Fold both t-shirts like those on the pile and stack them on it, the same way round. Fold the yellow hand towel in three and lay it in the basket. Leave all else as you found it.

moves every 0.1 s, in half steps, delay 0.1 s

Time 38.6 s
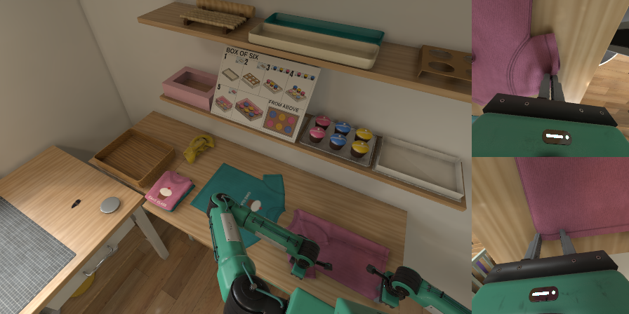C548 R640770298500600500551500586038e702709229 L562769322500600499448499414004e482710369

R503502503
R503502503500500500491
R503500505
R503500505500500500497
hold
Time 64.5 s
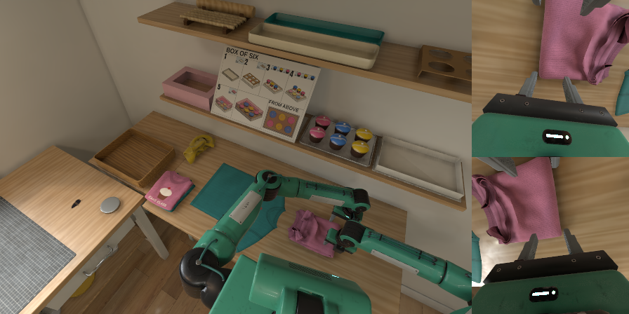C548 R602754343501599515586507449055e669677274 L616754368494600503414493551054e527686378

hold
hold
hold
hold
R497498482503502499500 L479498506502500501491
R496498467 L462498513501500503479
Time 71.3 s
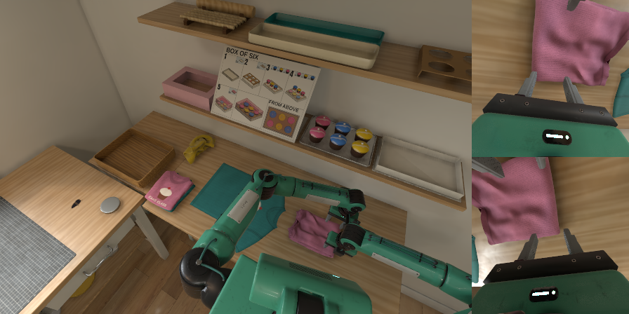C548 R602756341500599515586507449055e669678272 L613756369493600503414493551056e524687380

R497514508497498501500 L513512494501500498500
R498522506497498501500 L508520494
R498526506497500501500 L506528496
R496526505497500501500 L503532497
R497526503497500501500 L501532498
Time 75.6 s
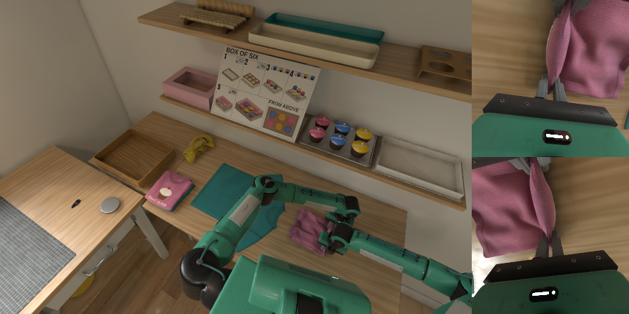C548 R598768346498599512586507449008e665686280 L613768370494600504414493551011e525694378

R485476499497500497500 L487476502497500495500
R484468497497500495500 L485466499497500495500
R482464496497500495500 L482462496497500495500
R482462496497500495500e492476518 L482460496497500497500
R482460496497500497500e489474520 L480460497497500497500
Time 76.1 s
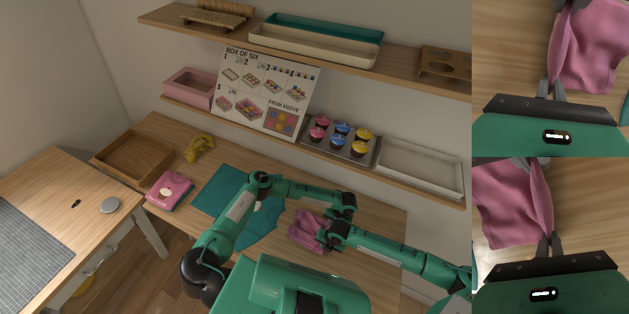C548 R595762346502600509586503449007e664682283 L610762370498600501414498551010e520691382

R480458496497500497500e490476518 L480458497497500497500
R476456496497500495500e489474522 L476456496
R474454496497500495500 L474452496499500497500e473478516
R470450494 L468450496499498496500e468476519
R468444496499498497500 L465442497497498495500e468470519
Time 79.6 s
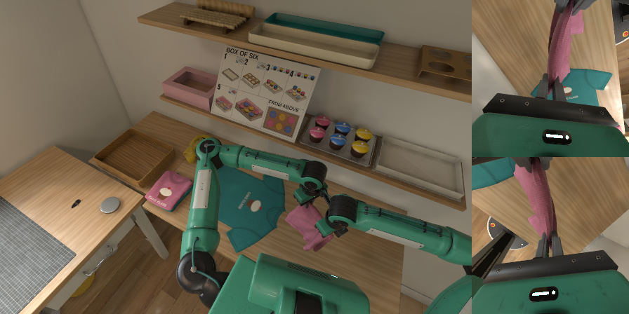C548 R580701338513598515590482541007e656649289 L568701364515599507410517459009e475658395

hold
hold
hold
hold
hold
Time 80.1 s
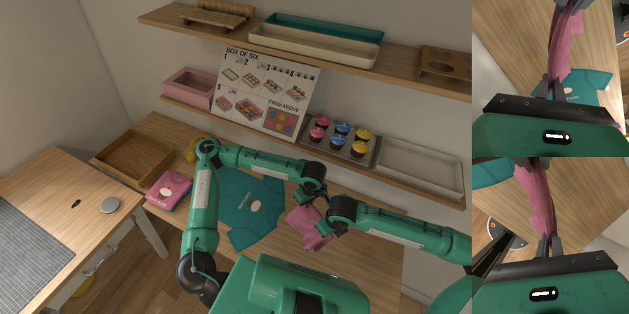C548 R580701338513598515590482541007e656649289 L568701364516598507410518460009e475658396

hold
B500503502
B501509508
B502519515
R493498502500500500500 B502529522
B502538529
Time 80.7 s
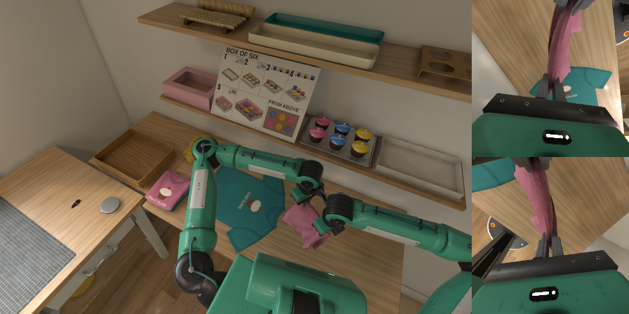C548 R576701341512598515589483542007e652649294 L564700366515598508411517458009e469658397

B503546536
B503553542
B503560547
B503565551
B504569555
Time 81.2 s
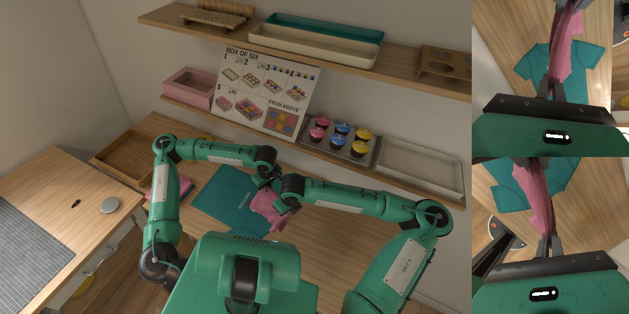C548 R542701362509598517583483554007e625649325 L527701385514598510417517446009e429658402

B503571557
B503572558
B503572557
B504571556
B503569554
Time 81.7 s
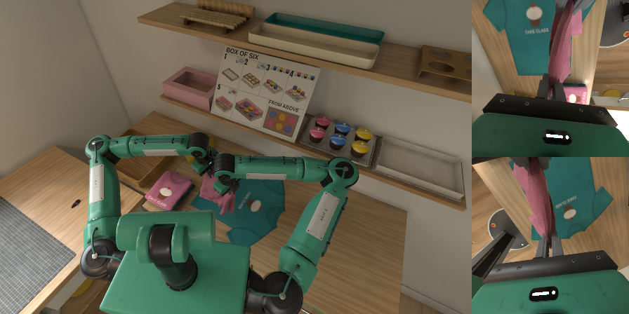C548 R487701384506598518570483569007e576649364 L467701404512598512430518431009e368658401

B503564551
B503558546
B503552541
B503545535
B502536529
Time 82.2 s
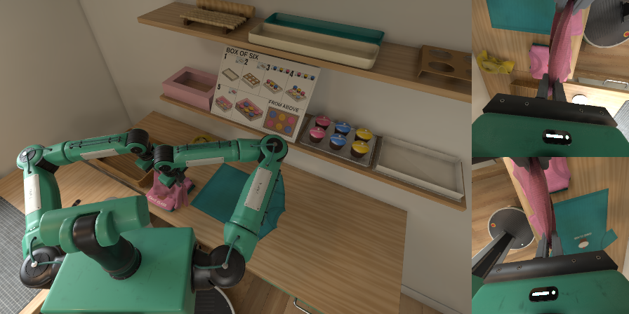C548 R435701393503598519557482580007e527649390 L412701410510598515443518420009e316658389

B502527522
B501518514
hold
hold
hold
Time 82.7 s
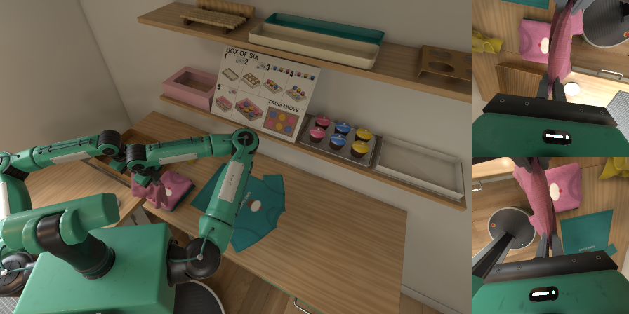C548 R415701395502598519551482584007e507649397 L391701409509598515449518416009e297658382

B500501500
hold
hold
hold
hold
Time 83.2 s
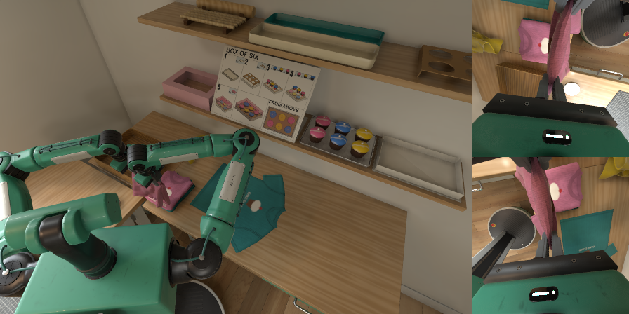C548 R415701395502598519551483584007e507649397 L391701409509598515449518416009e297658382

hold
hold
hold
hold
hold
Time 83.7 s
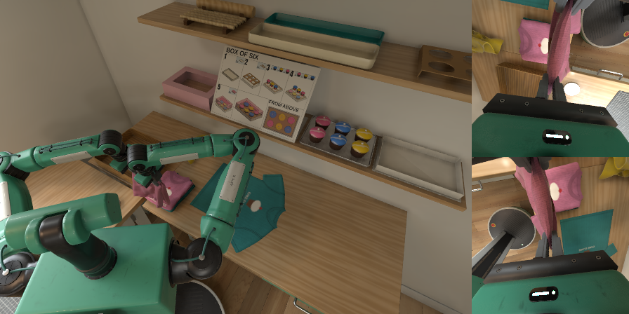C548 R416701395502598519551483584007e507649397 L392701409509598515449518416009e297658382

hold
hold
hold
hold
hold
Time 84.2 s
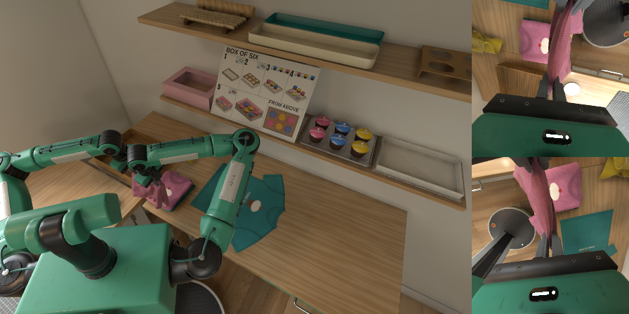C548 R416701395502598519551483584007e507649397 L392701409509598515449518416009e297658382

hold
hold
hold
hold
hold
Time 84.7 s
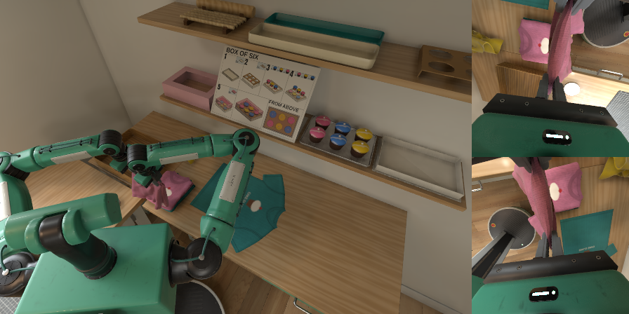C548 R416701395502598519551483584007e507649397 L392701409509598515449518416009e297658382

hold
hold
hold
hold
hold
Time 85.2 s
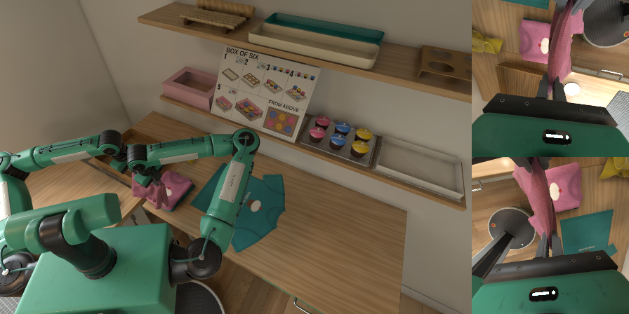C548 R416701395502598519551483584007e507649397 L392701409509598515449518416009e297658382

hold
hold
hold
hold
hold
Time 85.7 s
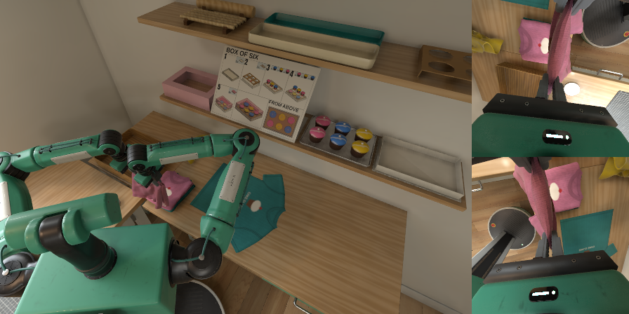C548 R416701395502598519551483584007e507649397 L392701409509598515449518416009e297658382

R508500520508500494500 L509502518506500496500
R516502539514500490500 L516504539511502491500
R519504551516500489500 L522506549516500490500
R521504551516498489500 L522506549516500489500
R522504549518498489500 L522504549516498489500
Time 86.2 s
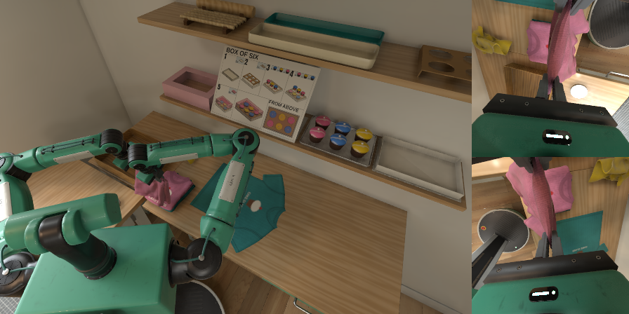C548 R418701401507596527550474582007e507649397 L394702416513597521449525418009e297660383

R520504549518498491500 L520504549516498489500
R520502549518500491500 L520504547518498491500
R522504549516500490500 L520506549518500491500
R520504549516498489500e505494497 L522504549518500489500
R520504549516498489500 L520504549516500489500e503512503
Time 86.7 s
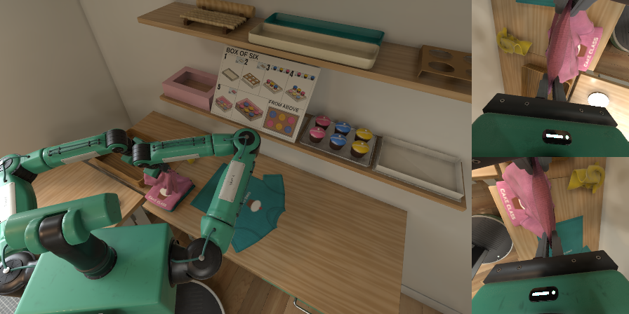C548 R423703415515590541547458578007e508648396 L399703429521591535453541422009e299665385

R520502549518498489500 L520504549516498489500e505512504
R520504549518500491500 L520504549516498489500e508518507
R520504549516500490500 L520506549516498490500
R519504551516500490500 L520504549518500491500
R520506549516498490500 L520506549518500489500
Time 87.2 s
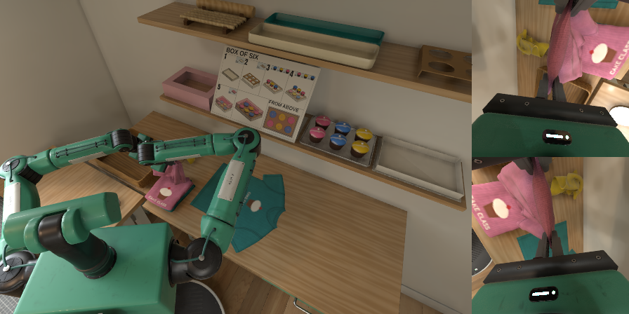C548 R428704429522582553541443571007e509647396 L404705443529583548458556429009e301668386

R520504549518498491500 L522502549518500489500
R520502549518498489500 L520504547516498489500
R519502544516500490500 L519504544516498490500
R512500527511500493500 L511502529511500493500
R505498510 L506498508505500497500
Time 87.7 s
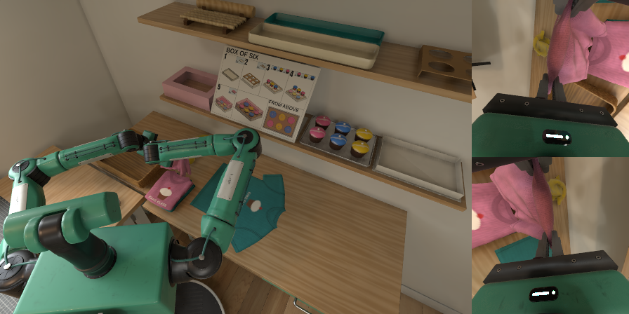C548 R433706442528571564535430562007e509648396 L409707456535572559464569437009e304674388

hold
hold
L499498497
hold
hold
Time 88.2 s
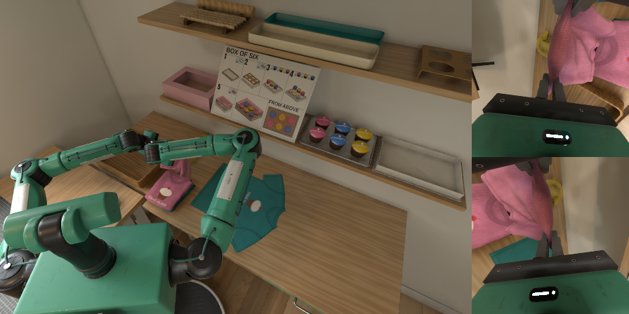C548 R434706444529570566534428561007e509648396 L410707457536571561464571439009e305675388

R501498498 L501498498
hold
hold
L501498498
hold
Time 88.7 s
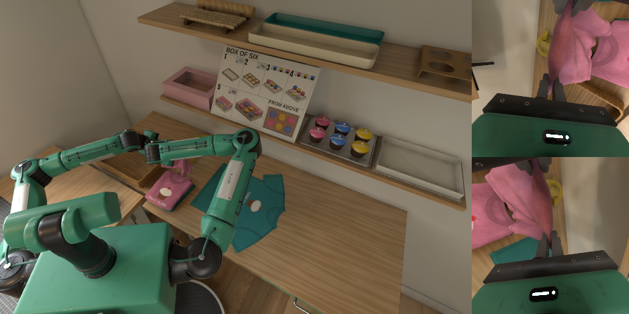C548 R434706444529570566534428561007e509648396 L410707457536571561464570439009e305675388

hold
hold
hold
hold
hold
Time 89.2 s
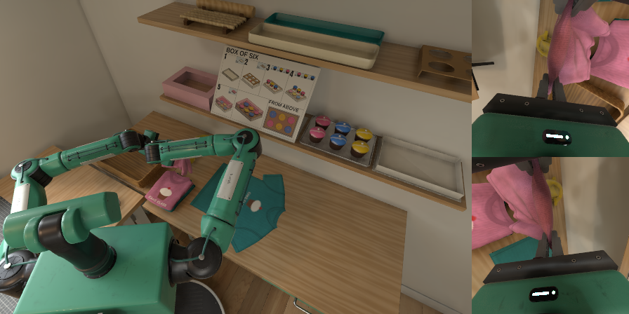C548 R434706444529570566534428561007e509648396 L410707458536571561464570439009e305675388

hold
hold
hold
hold
hold
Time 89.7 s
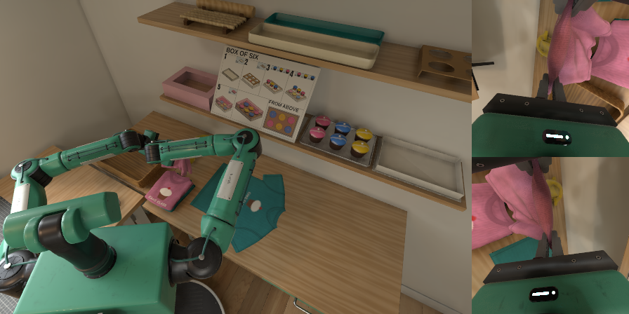C548 R434706444529570566534428561007e509648396 L410707458536571561464570439009e305675388

hold
hold
hold
hold
hold
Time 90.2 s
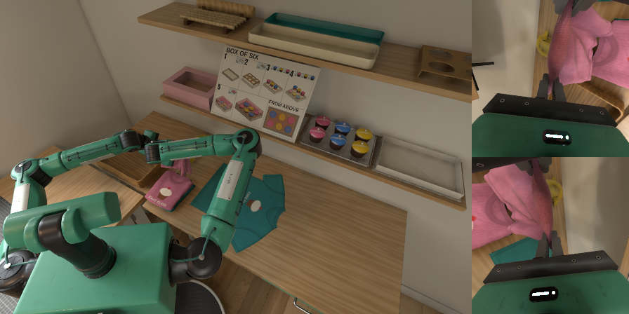C548 R434706444529570566534428561007e509648396 L410707458536571561464570439009e305675388

hold
R513502519507500498500 L512496521508502496500
R527506539511502497500 L526498542513502494500
R533508547512502496500 L532502551513500492500
R528508543511500493500e505504497 L530506544513500492500
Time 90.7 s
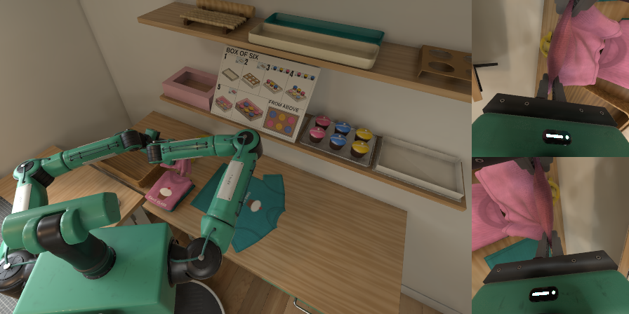C548 R436707448530567568534426558007e510649396 L412707462538568563465574442009e307676389

R521508532511500493500 L520506534513500494500e519520506
R515508524510500495500 L515508526510500495500e515516505
R510508516508500496500 L510508516508500494500e511514504
R508514509505500497500 L506516508506500496500
R501514503505500497500 L501514503505500497500
